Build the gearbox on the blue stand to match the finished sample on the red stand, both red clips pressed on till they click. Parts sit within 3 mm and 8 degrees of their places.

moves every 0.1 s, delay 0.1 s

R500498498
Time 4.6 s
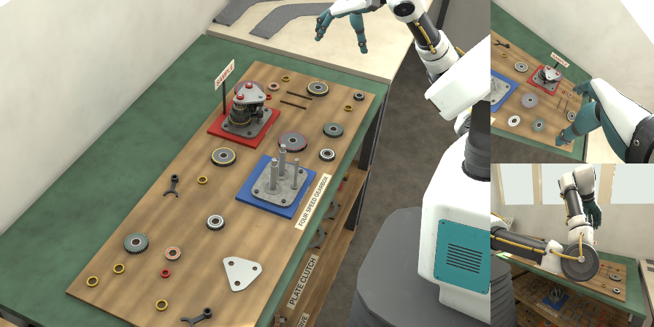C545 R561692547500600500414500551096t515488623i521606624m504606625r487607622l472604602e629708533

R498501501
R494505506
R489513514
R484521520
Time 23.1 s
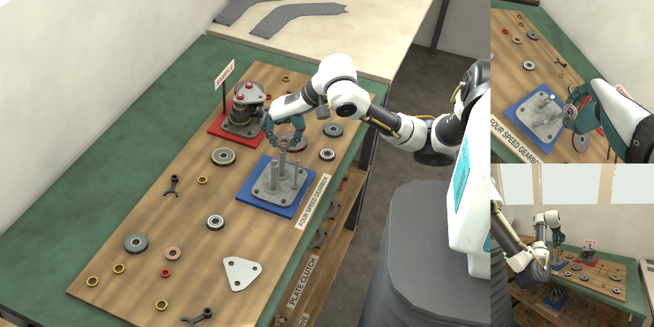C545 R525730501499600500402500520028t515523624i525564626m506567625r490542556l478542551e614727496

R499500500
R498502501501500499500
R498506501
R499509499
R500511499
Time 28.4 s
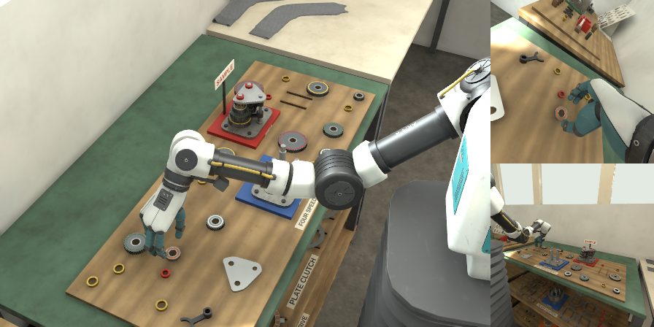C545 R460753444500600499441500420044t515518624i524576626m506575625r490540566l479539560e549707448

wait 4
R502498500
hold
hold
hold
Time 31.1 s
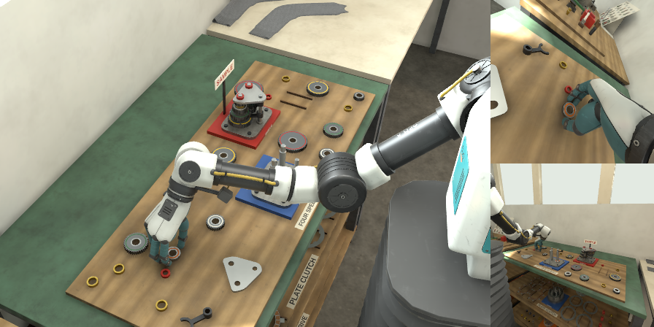C545 R461762444499600500440500420034t515522624i524572626m506570626r490540566l479539560e551710448

Rt500504500i499493500m500495500
Rt499499500i500498500m500500499
Rt500505499m500497498l500500499
Rt500511498i499497499m500495498r500500497l500500498
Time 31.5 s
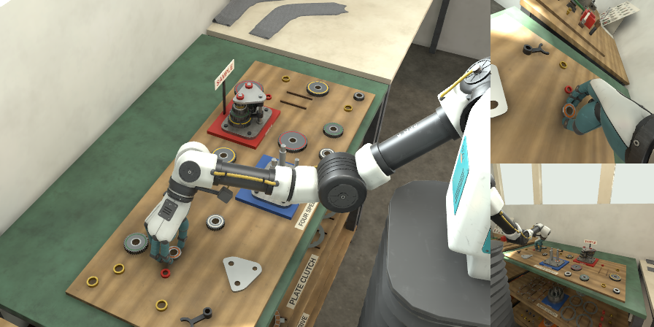C545 R461762444499600500440500420031t515522624i524568626m506568625r490540566l479539560e551710448

Rt501515497i499494498m500493498l501500497
Rr500500497
Rt501514497i499492498m500492498r500500497l501501497
Rr500500497
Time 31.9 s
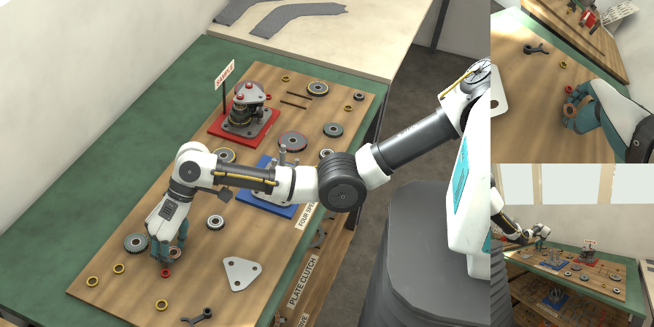C545 R462762444500600500440500420029t515524624i524567625m506568625r490540562l479539556e551710448

Rr500500497l500500498
Rr500500497l500500498
hold
R501496499r500501498l500501498
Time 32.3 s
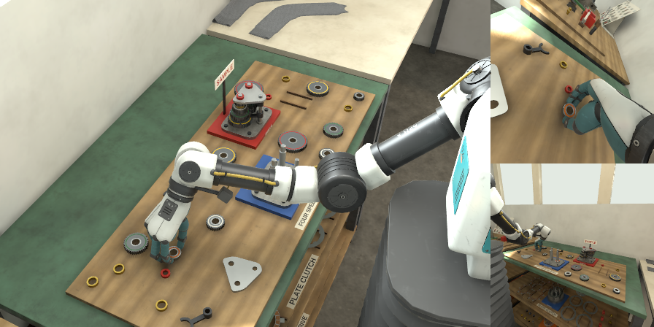C545 R462762444500600500440500420029t515524624i524567625m506567625r490540559l479540553e551710448

R501492499
R501485499
R503479500r499501499l500501499
R510474507500502500500
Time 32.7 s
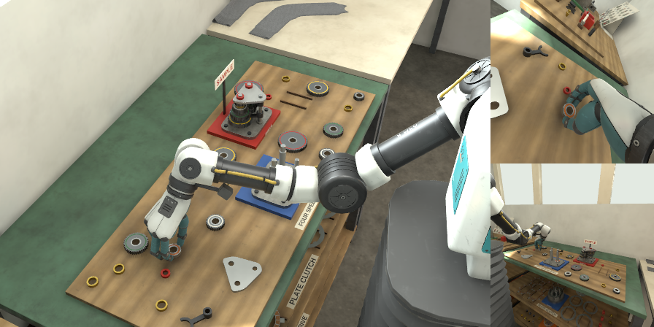C545 R462757444499600500440500420029t515524624i524567625m506567625r490541557l479541552e551710448

R520472515500504499500
R531471524500505499500r500501499l500501499
R538470530500506500500
R542471533500507500500
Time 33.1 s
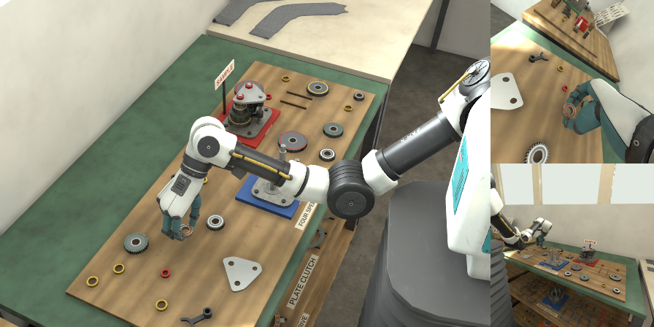C545 R473746453499600500435500424029t515524624i524567625m506567625r490542556l478542551e558718450

R543472534500508499500
R543474535500508498500
R544475535500507499500
R545477535500507499500
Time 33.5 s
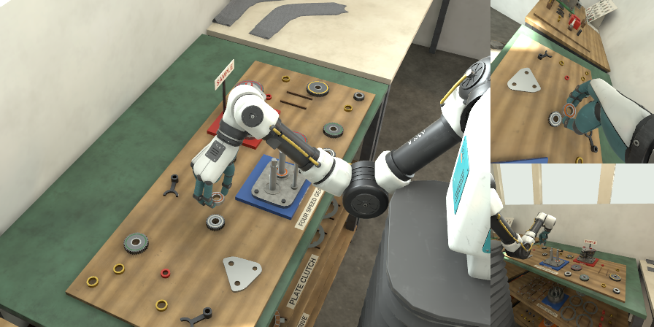C545 R490735467499600500427500432029t515524624i524567625m506567625r490542556l478542551e569726460

R545479536500508499500
R545482537500508499500
R544485535500507499500
R539492530499506499500
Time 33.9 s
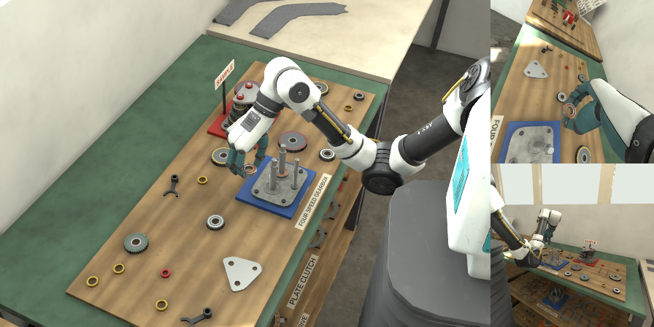C545 R509728482500600501420500440029t515524624i524567625m506567625r490543556l478542551e587728484

R532500524499506499500
R521505515
R512506508500502500500
R505503502
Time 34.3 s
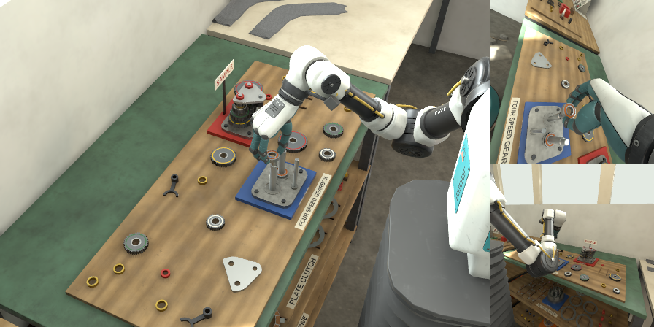C545 R519730490500600500417500444029t515524624i524567625m506567625r490543556l478542551e604723501

hold
R500499499
hold
hold
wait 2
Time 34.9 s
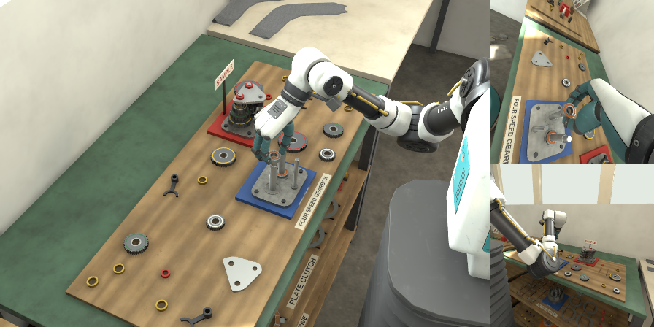C545 R519730490500600500417500445029t515524624i524567625m506567625r490543556l478542551e606722502

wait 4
R500504499501500501500
R500509499
R501512498501500501500
R501512498
R501513499
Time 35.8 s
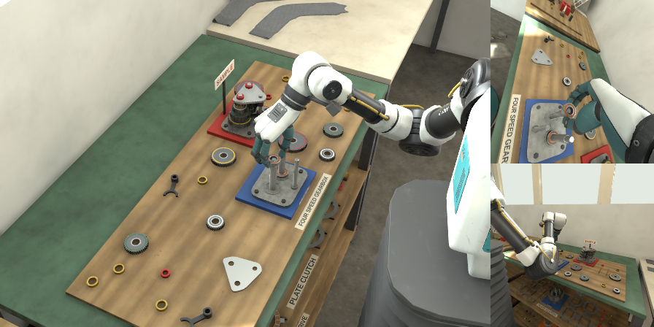C545 R519734490499600501417500445029t515524624i524567625m506567625r490543556l478542551e608725499

R500514499
R500521499
R500529499
R500534499
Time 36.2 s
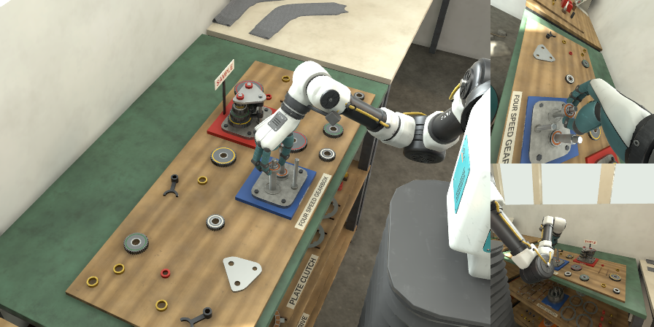C545 R519742490499600501417500445029t515524624i524567625m506567625r490543556l478542551e610728495

R500532499i500494499r500501500
R500522499
R500512499
hold
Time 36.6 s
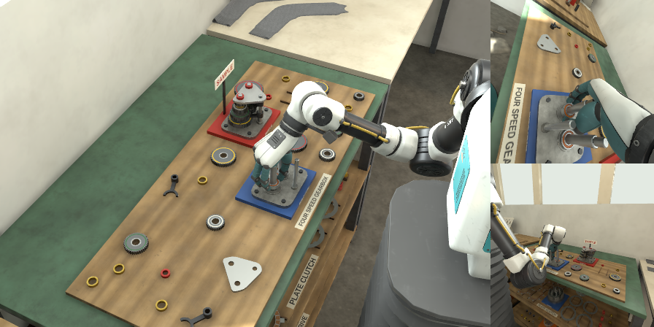C545 R519754490499600501417500445028t516524624i524567625m506567625r490543556l478542551e612731490

hold
hold
hold
Rt501511498i499496499m499495499
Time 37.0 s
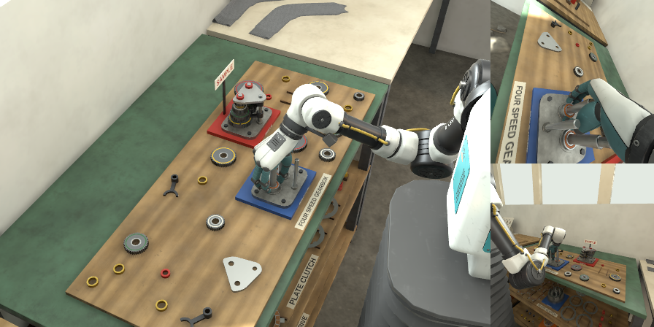C545 R519755490499600501417500445028t516524624i525567625m506567625r490543556l478542551e612731489

Rt500504500i500499500m500498500
Rt500499500i500501500m500501500
Rt500497500i500503500m500503500
Rt500495500i500505500m500505500
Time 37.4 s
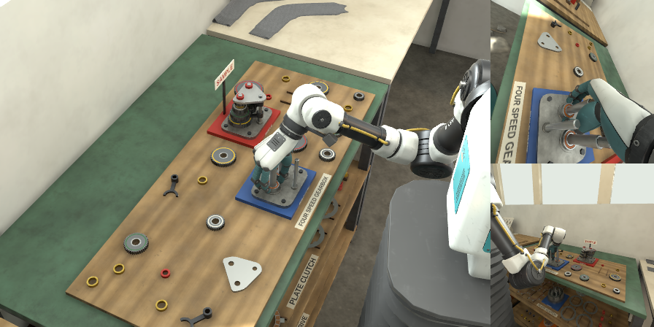C545 R519755490499600501417500445032t516522625i525568626m506569626r490543556l478542551e612731490

Rt500493500i500508500m500508500r500498503l500498504
Rt500497500i499506500m500505500r500499503l500499503
Rr500498506l501498506
R500499499r500500504l500500503
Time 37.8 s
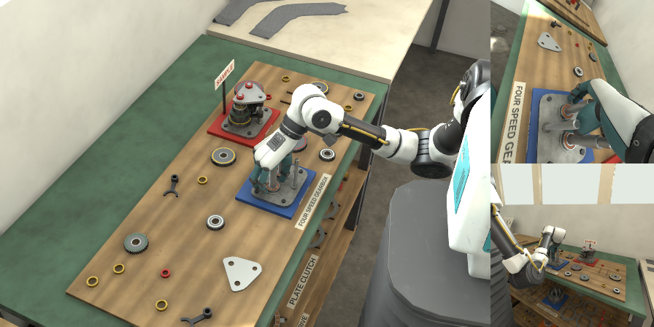C545 R519755490499600501417500445044t515517625i524576626m506576626r490542560l478540555e612731490

Rr500500504l500500503
R500498498r500500502l500500502
R500491498r500500502
R500481499
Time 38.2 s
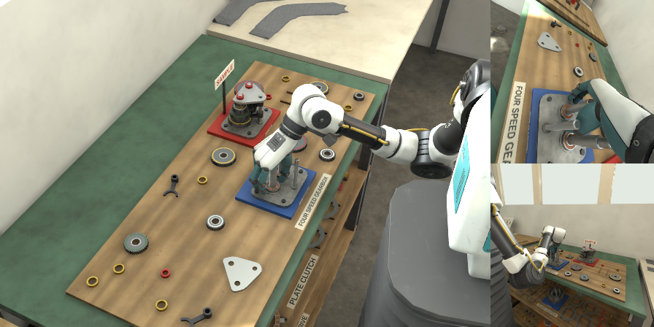C545 R519754490499600501417500445044t515517625i524576626m506576626r490541564l478540558e612731490

R500468500r500499501l501500501
R500457500r500499501
R499445500r500499501l500499501
R496443503l500499501
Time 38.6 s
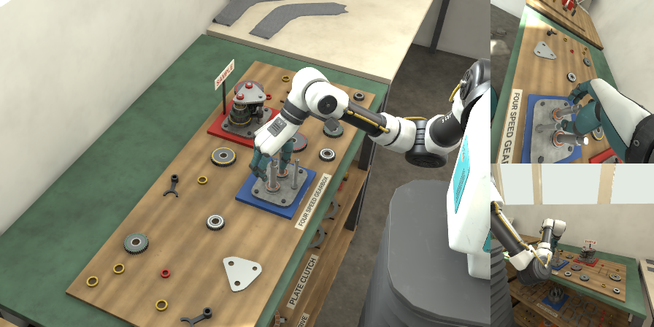C545 R519738490499600501417500445044t515517625i524576626m506576626r490540565l479540559e608726498

R482468517r500500501
R467500533
R459522541498500500500
R459530542
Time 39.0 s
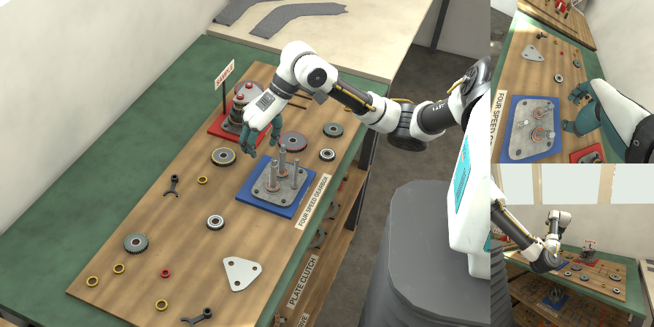C545 R508733502499600500417499445044t515517625i524576626m506576626r490540566l479539560e596721502

R461535540
R463535537
R470532531
R476526525501501500500
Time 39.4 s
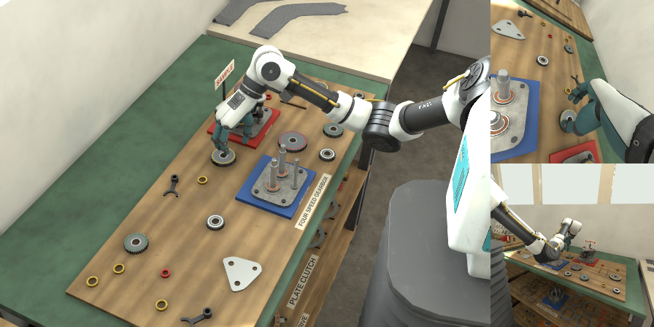C545 R493747517499600499417499445044t515517625i524576626m506576626r490540566l479539560e581717499

R484518517
R490511510501500501500
R496505504
hold
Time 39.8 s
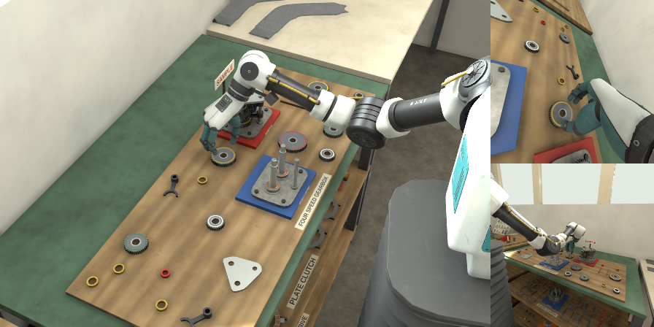C545 R488753523499600499417499445044t515517625i524576626m506576626r490540566l479539560e575714498

hold
R501499499
hold
hold
hold
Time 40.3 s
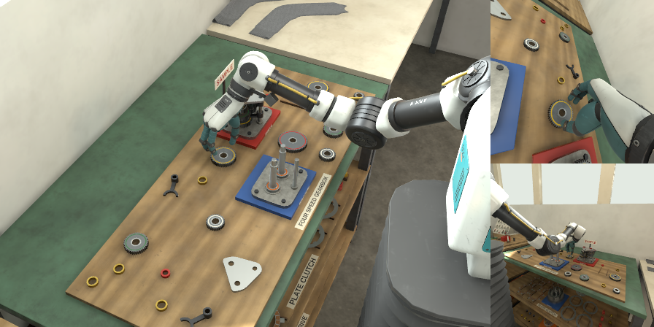C545 R488753523499600499417499445044t515517625i524576626m506576626r490540566l479539560e575714498

hold
hold
hold
R502497499
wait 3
R501503498t500489500i500511500m500512500
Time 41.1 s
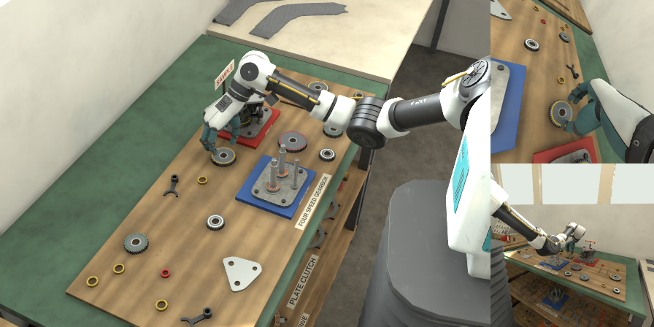C545 R488753523499600499417499445044t515517625i524576626m506576626r490540566l479539560e575714498

R502508498t500484500i500516500m500517500
R502513498m500514499
R501514498
R500513498
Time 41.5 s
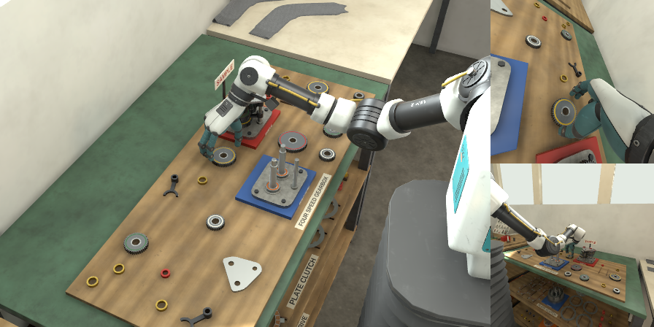C545 R488758523499600499417499445075t515502625i524591626m506592625r490540566l479539560e575715497

R501510499500500500500
R501505499
R501502499
hold
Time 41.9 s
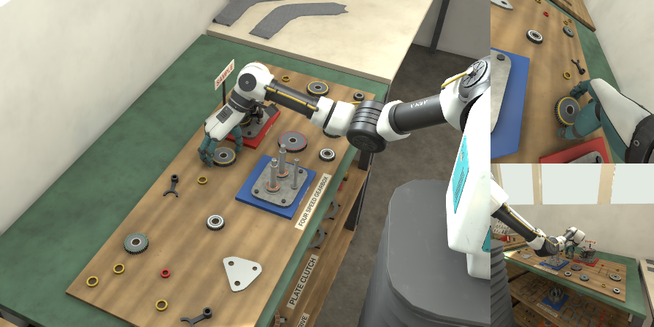C545 R488762522499600499417499445076t515501625i524592626m506592625r490540566l479539560e575715497

hold
Rt499504500i500496500m500495500
hold
Ri500496500m500495500
Rt500504500i500496500m500495500
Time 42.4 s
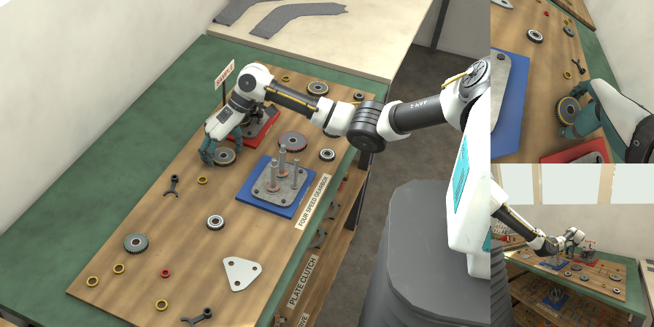C545 R488762522499600499417499445071t515503625i524588626m506588625r490540566l479539560e575715496

Rt500504500i500496500m500495500
Rt500504500i500496500m500495500
Rt500505500i500496500m500501500
R501499499i500501500m500501500
Rt500505500
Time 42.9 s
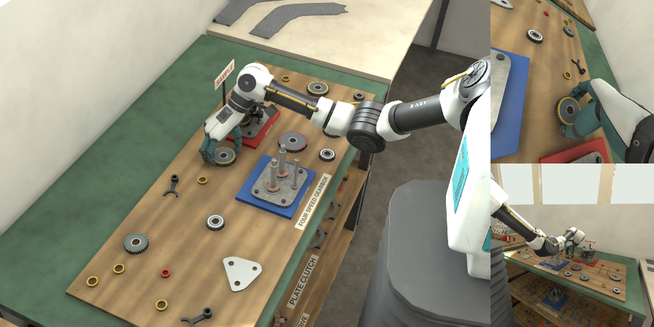C545 R488762522499600499417499445064t515507624i524585626m506585625r490540566l479539560e575715496

Rt500505500
Rt500505500
Rt500505500
Rt500505500
Rt500505500
Rt500501500
Rt500508500i500497500m500496500r500500499l500500499
Rt501515499i500494500m500493499r500500497l501500497
Rt501519499i499492500m500491499
Rr500500497l501501497
Rt501519498i499491499m500491498r500500497l501500497
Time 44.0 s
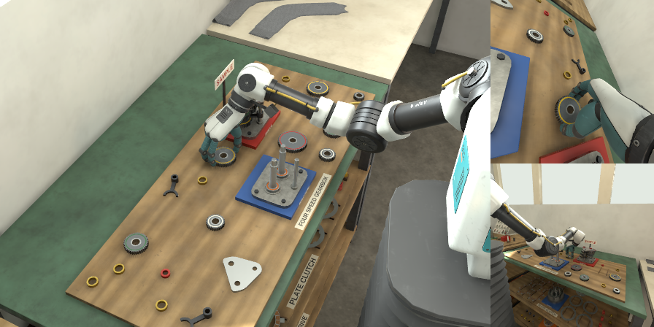C545 R489762523499600500417499445060t515510624i524584626m506584625r490540563l479539557e575715496

Rr500500497l500500498
Rr500500497l500500498
Rr500500497l500500498
hold
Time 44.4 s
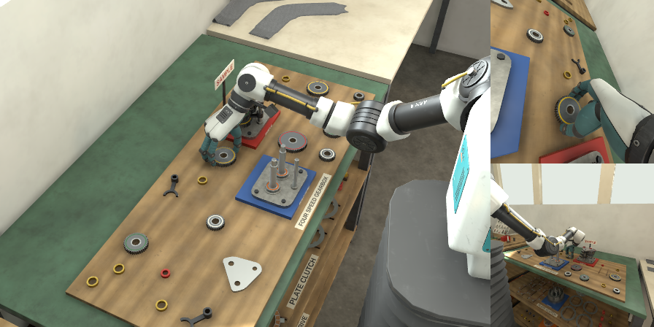C545 R488762523500600500417499445059t515510624i524584625m506584625r491540559l479539553e575715496

Rm500492499r500501498l500501498
R500497499
R501494499
R501489498r499501499l500501499
R501481498
R504473495
